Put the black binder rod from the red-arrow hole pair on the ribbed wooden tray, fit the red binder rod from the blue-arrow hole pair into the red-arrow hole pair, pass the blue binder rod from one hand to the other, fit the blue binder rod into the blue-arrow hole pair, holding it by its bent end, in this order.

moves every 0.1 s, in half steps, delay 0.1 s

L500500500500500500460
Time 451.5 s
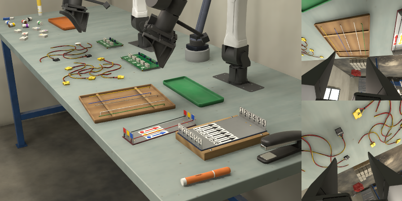C523 R422622725483593468535476409075 L502616592457590503494501400075

L500510480498492501460
L499528452497478503460
L502546423493464505473
L507566399493450505500
L514578390495444504500
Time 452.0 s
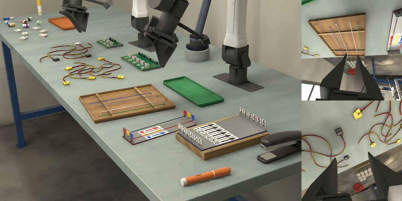C523 R422622725483593468535476409075 L502618587455590498503500400024

L517578386495442504500
L518572388494444507500
L519568390494446507500
L519564401493450505500
L517562412497456503500
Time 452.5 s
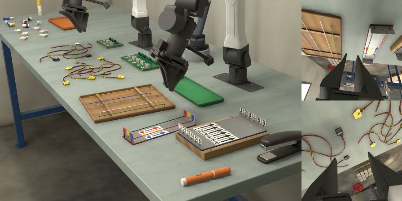C523 R422622725483593468535476409075 L507631568457589483534499406024

L516558430498462501500
L517552447500470500500
L514542466502478499500
L511530480
hold
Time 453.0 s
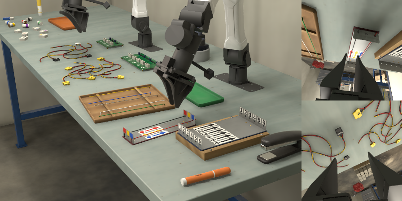C523 R422622725483593468535476409075 L510638558460588475550498414024

hold
L506518498
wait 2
L502528499501496497500
L497542497498496496500
L493556499
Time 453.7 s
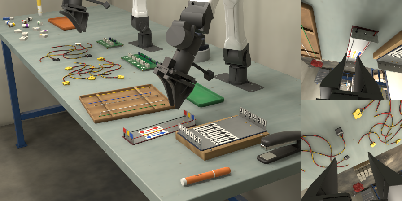C523 R422622725483593468535476409075 L510639557459588474551498414024

L496566502
L498566505500498496500
L501558508502498495500
L501546506
hold
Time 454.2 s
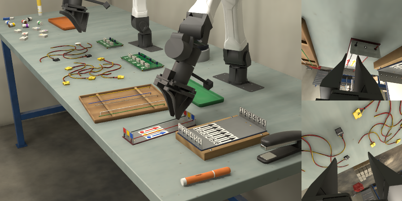C523 R422622725483593468535476409075 L510647558462589474552497414024

hold
hold
hold
hold
L502518504503498497476
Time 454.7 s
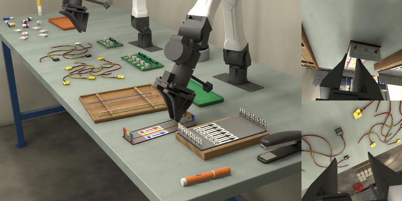C523 R422622725483593468535476409075 L509648557461588473552497415024

hold
hold
hold
hold
L512508508500500500500
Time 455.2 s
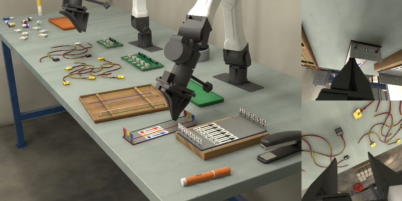C523 R422622725483593468535476409075 L509648557461588473552497415001

L525494513495504504500
L545488524
L565488540497506503500
L579490547
L579490549499506503500
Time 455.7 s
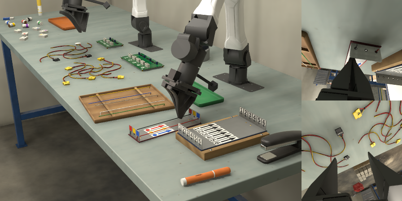C523 R422622725483593468535476409075 L515648561461588472552496415001

L580494555501508502500
L581498563503508503500
L583500567505510502500
L581500568
L578500567
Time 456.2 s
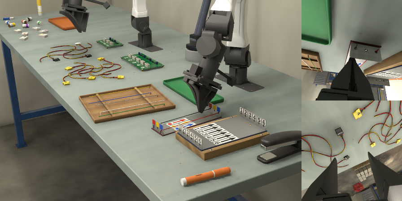C523 R422622725483593468535476409075 L531648570461588473552497415001

L575500564505510502500
L567498554503508501500
L556498544503504501500
L538500534
L521500524
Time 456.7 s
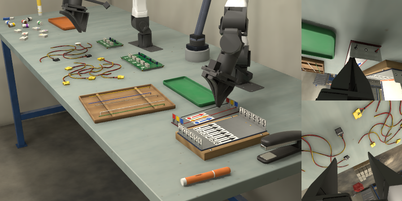C523 R422622725483593468535476409075 L545648579462588473552497415001

hold
hold
hold
hold
hold
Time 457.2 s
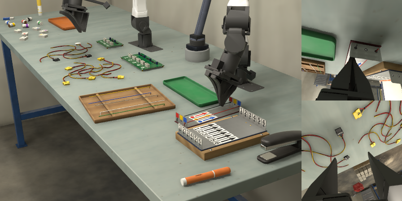C523 R422622725483593468535476409075 L547648580461589474552497414001

L491498493498500501500
L482498479496496500500
L476498473
L474496470
L474494470
L478494473497496499500
L484494477
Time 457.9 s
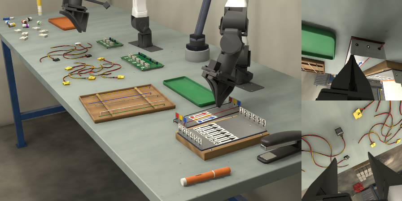C523 R422622725483593468535476409075 L544648578461589474551497414001

hold
hold
L496496486
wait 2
L490498487501496493500
L480498484506494489500
